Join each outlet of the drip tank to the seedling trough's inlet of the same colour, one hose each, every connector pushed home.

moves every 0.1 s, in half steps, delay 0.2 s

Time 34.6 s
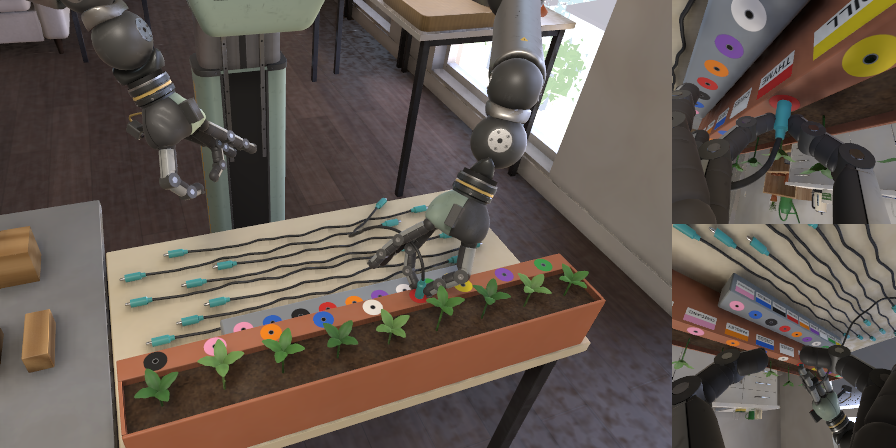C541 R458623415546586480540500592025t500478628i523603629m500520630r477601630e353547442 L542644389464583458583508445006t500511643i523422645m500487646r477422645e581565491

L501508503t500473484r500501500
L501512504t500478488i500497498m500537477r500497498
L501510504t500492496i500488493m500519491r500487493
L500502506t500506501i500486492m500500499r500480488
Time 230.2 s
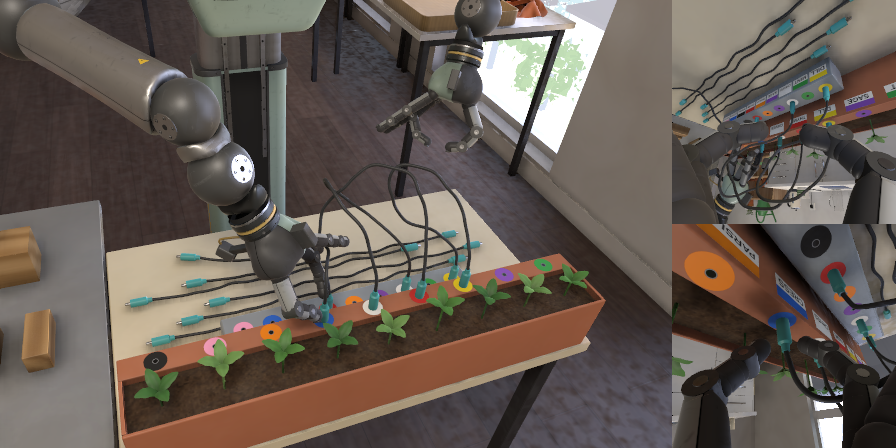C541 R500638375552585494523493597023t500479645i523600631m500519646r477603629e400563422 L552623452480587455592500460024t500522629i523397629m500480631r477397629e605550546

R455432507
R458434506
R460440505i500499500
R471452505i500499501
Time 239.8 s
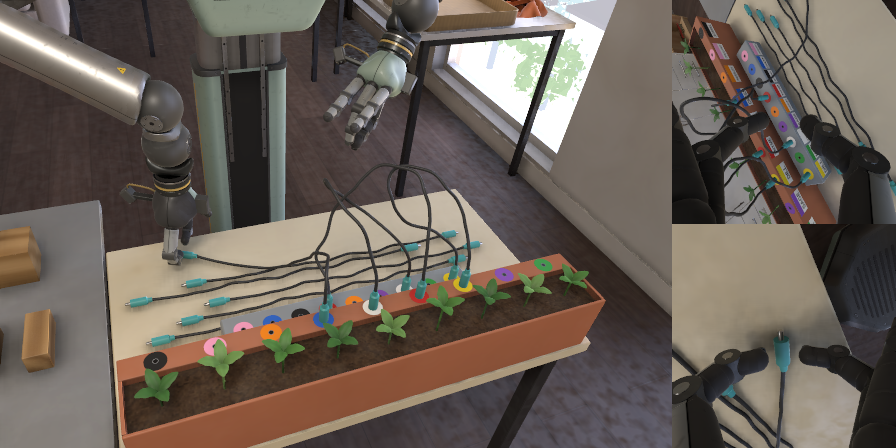C541 R438674433499600500508500600024t500478629i523595635m500520631r477603629e376564428 L515615445463577448529563572027t500524645i523402634m500479646r477401632e602550525

R499510502
R499510502 Li500496497
R499510502
R499508502
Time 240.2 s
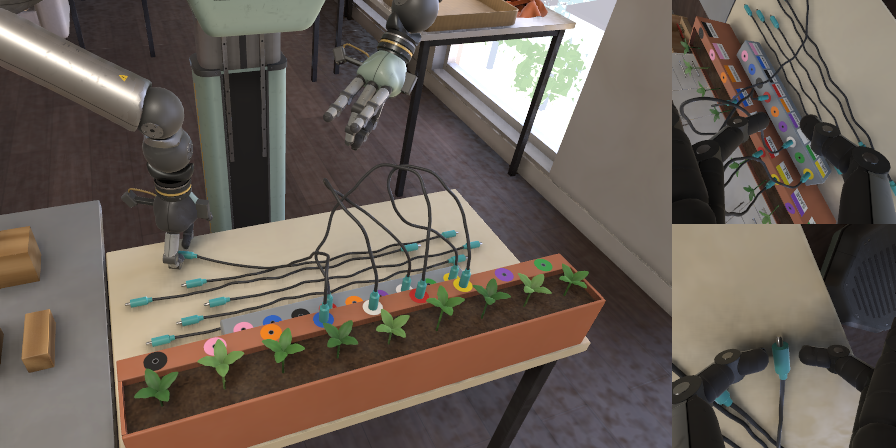C541 R438677433499600501508500600024t500478629i523595635m500520631r477603629e377566428 L515615445463577448529563572027t500524645i523403634m500479646r477401632e602550525

R499498502 Li500496496
hold
Li500496497
hold
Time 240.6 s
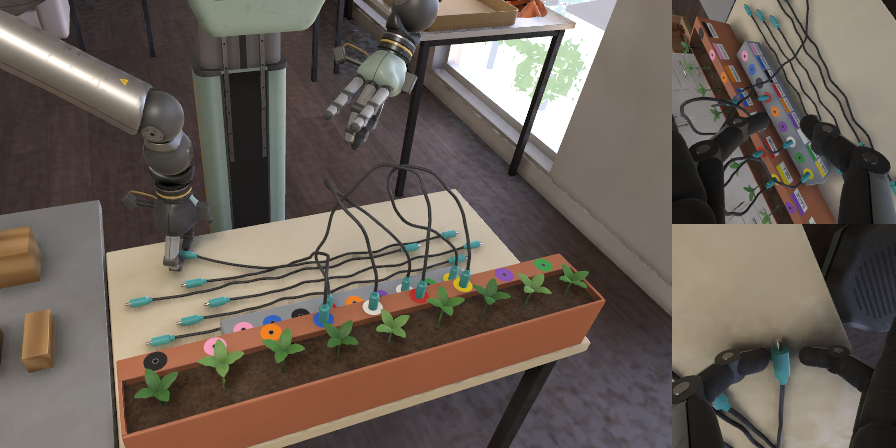C541 R438678433499600500508500600024t500478629i523595635m500520630r477603629e377566428 L515615445463577448529563572027t500524645i523400632m500479646r477401632e602550525

hold
Li500499499
Rt500502500i500507494m500499500
Rt500505500m500495500
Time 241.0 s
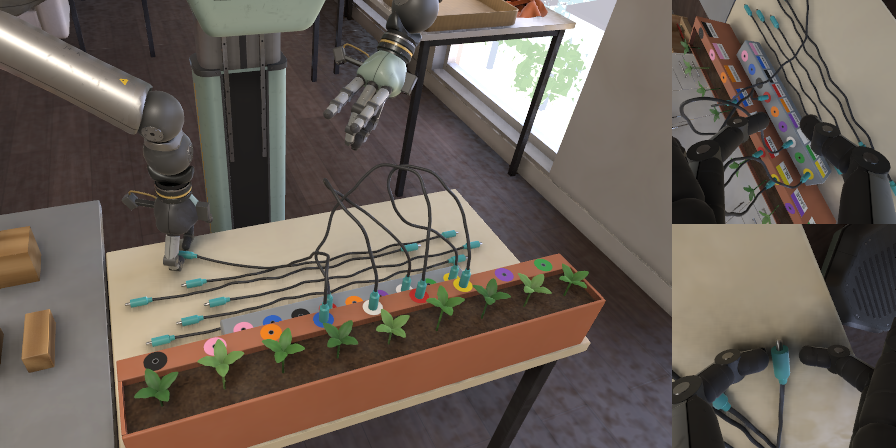C541 R438678433499600500508500600024t500478629i523595635m500520630r477603629e377566428 L515615445463577448529563572027t500524645i523397629m500479646r477401632e602550525

hold
Rm500495500
Rt500503500m500495500
Rt500503500m500495500
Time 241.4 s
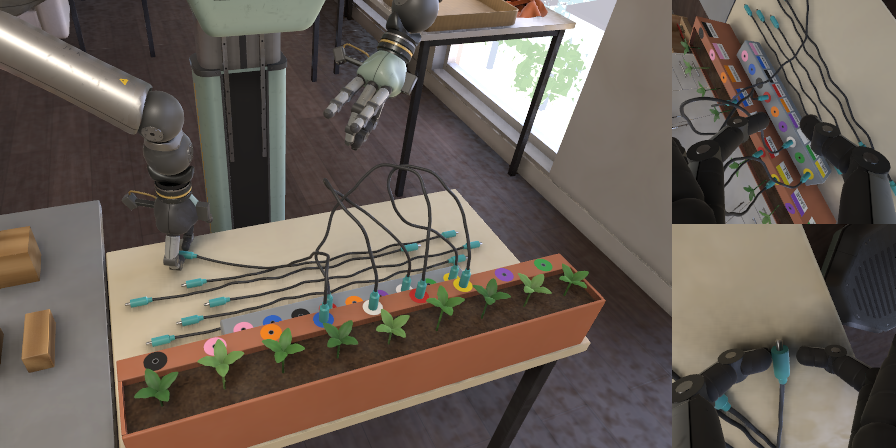C541 R438678433499600500508500600018t500481629i523600632m500517630r477603629e377566428 L515615445463577448529563572027t500524645i523398629m500479646r477401632e602550525

Rt500503500m500495500
Rt500500499m500499499
Rt500502498i500500499m500495497r500496503
R499502502t500505496i500497503m500490494r500494505
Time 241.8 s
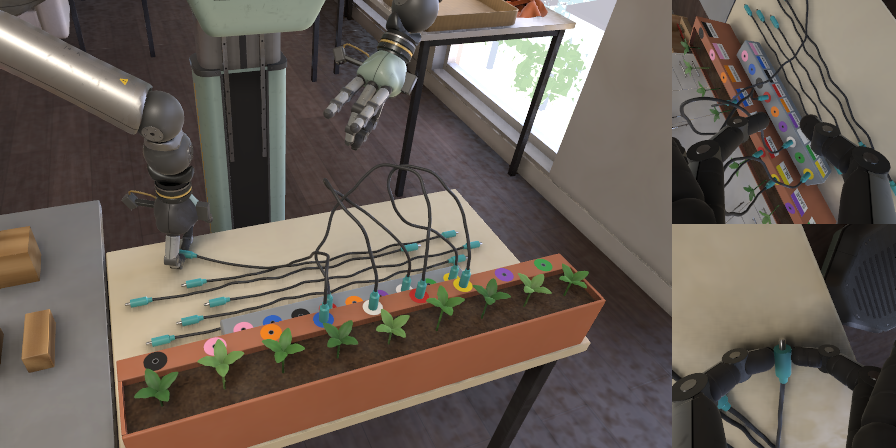C541 R438678433499600500508500600011t500484629i523600631m500513631r477603629e377566428 L515615445463577448529563572027t500524645i523398629m500479646r477401632e602550525

Rt500506496i500494505m500489493r500494505
R499500502t500507497i500494505m500489495r500494505
R499502502i500494505r500494505
Ri500495504r500493505
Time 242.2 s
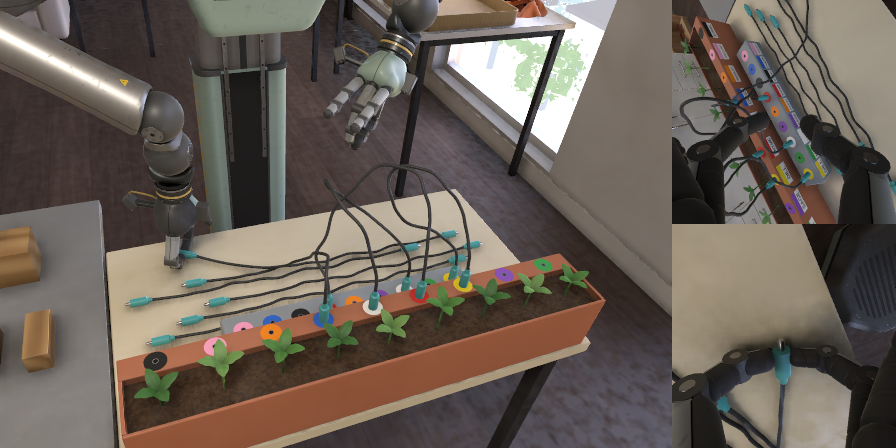C541 R438678433499600500508500600009t500484628i523597634m500511629r477598633e377566428 L515615445463577448529563572027t500524645i523398629m500479646r477401632e602550525

Ri500496503r500493504
Rr500493504
Rr500493504
Rr500493504
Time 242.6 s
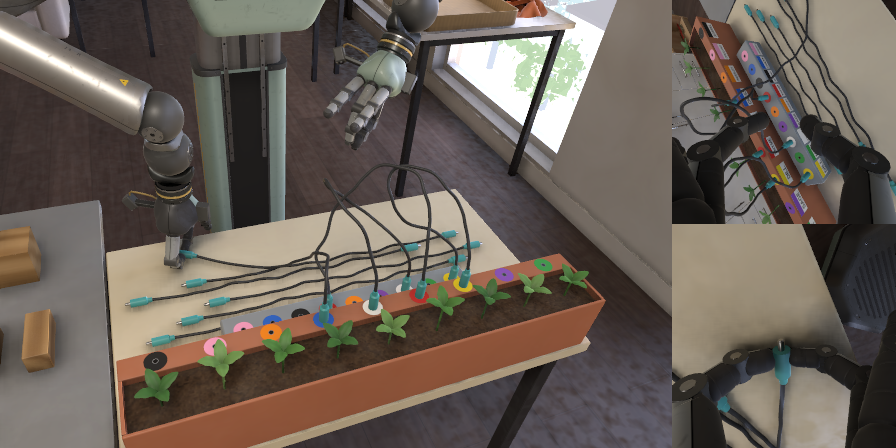C541 R438678433499600500508500600008t500485628i523590639m500511629r477590638e377567428 L515615445463577448529563572027t500524645i523398629m500479646r477401632e602550525

Rr500493504
Ri500499500r500493503
hold
Rt500509496i500501499m500487493r500498501
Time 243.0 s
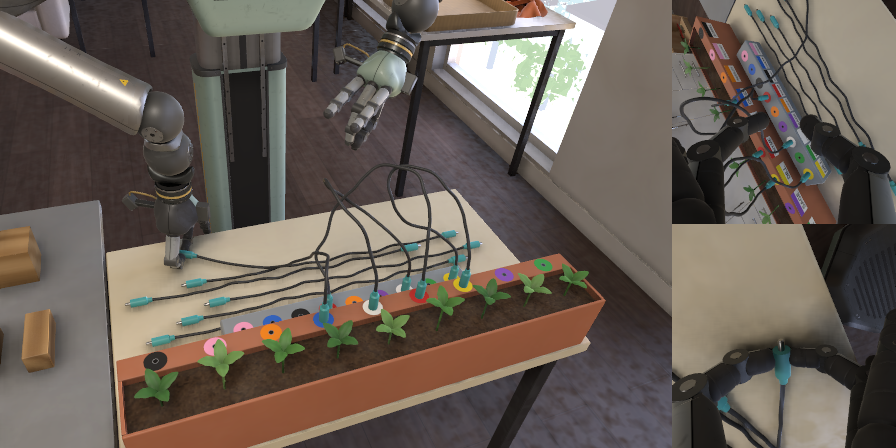C541 R438678433499600500508500600008t500485628i523589640m500511629r477583643e377567428 L515615445463577448529563572027t500524645i523398629m500479646r477401632e602550525

R499498502t500514492i500498501m500479486r500502499 L493500502501496504500
R500492500498500499500t500517490i500495503m500475482r500501500 L487500500501492509500
R503478499493496495500t500517489m500474481 L475502498503486516500
R505464498486490493500i500496502r500499501 L466502499505480523500
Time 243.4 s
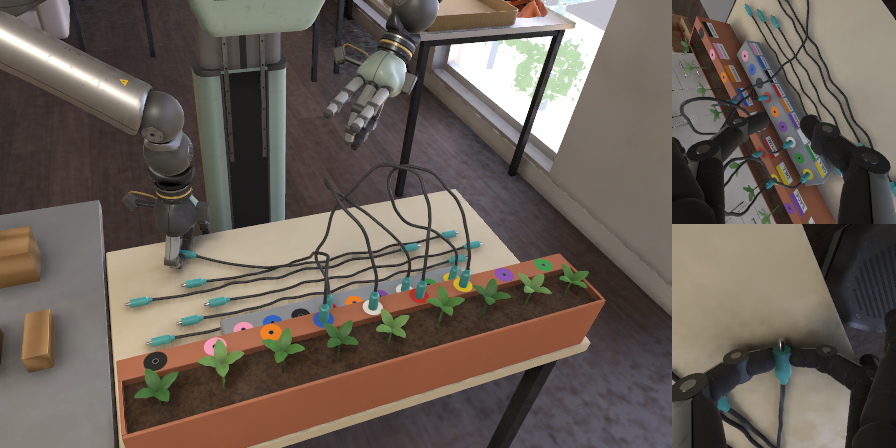C541 R438678433499600500508500600008t500485628i523589640m500511629r477579644e377567428 L514616445462577448528563573027t500524645i523398629m500479646r477401632e602550525

R511452493477484488500i500497501r500498501 L458504500505474527500
R514446490470480483500 L454504499505472529500
R515448488464476481500t500516490i500497501 L453504496504472531500
R517454489463474479500i500496502 L453504496506470532500
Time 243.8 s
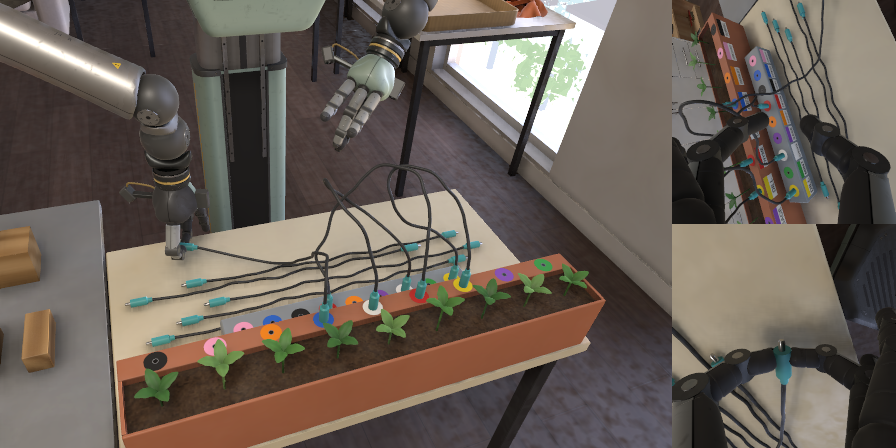C541 R440670432507599488500512599007t500486628i523582643m500511629r477579645e370563431 L506616444458571444503563577027t500524645i523398629m500479646r477401632e600555521

R518464491463474479500 L453504496506470532500
R518470491463476479500 L453504496506472532500e488530473
R516474491465476479500 L456504497505474529500e484530473
R514476490466478482500 L458504498505474527500e483534471
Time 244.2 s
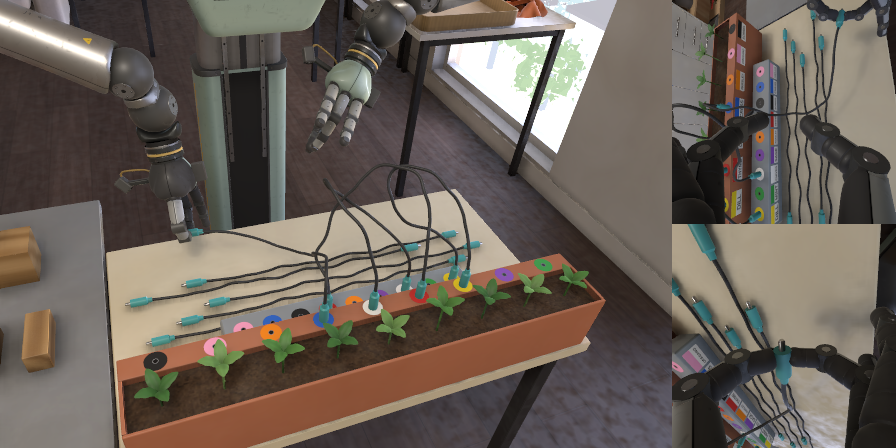C541 R444661429524592467487536592007t500486628i523579645m500510629r477578645e359563437 L497617442456564438475558578027t500524645i523398629m500479646r477401632e599561517

R516476491466478482500 L460504499505474529500e483536475
R517474489467476480500 L458504498505474529500e480544474
R515474486465476479500e467524546 L458504498505474529500e473550474
R516474484463476479500 L457504495505472529500
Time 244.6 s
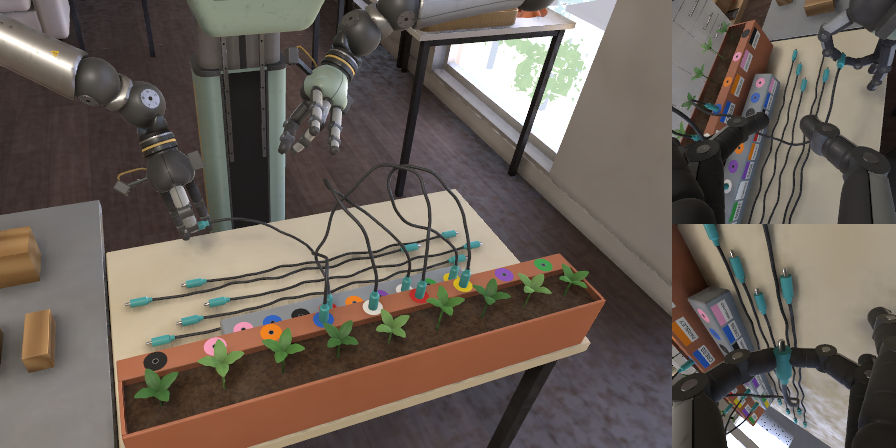C541 R448656426542576451479560577007t500486628i523578645m500510629r477578645e345568451 L488618441455557431448546572027t500524645i523398629m500479646r477401632e595567510

R517474483461474478500 L455506497505472529500
R519472483460474475500 L453504496504472531500
R518474485460474475500 L457506491505474529500e460568482
R518474485461474478500 L463512485504476525500e458558481
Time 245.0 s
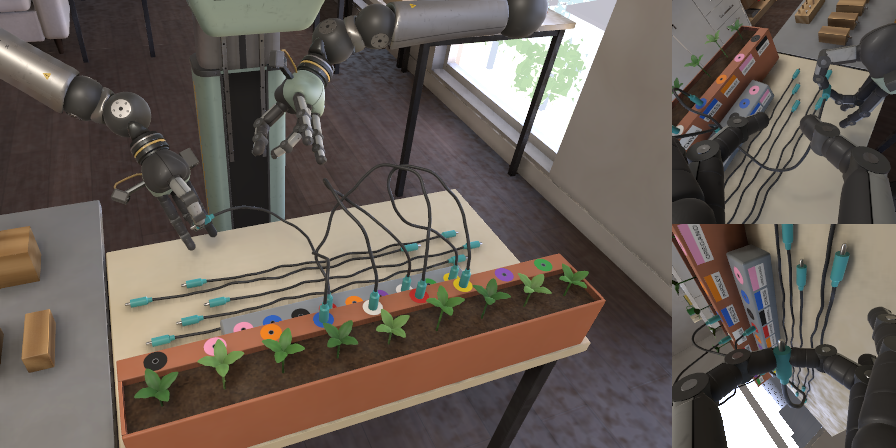C541 R451650422562554444478581554007t500486628i523578645m500510629r477578645e340572458 L478620439458550424426530560027t500524645i523398629m500479646r477401632e588579503

R518474485462476480500 L467522478502480520500e458548481
R520472486463476479500 L475530468501486515500e462534480
R520474486463474479500 L479534463500490513500
R521474484464476481500e519528488 L483532464500492511500
